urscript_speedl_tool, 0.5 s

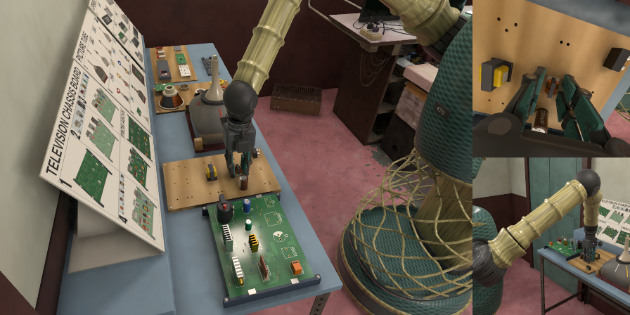R 16 634 692, -1 100 -1, 97 1 25, 29. Camera 658, 1 65 76, 100 -2 0

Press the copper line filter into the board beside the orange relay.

speedl(in_tool([-0.001, 0.000, -0.018, 0.00, 0.00, 0.00]), a=5)
rq_move(255)
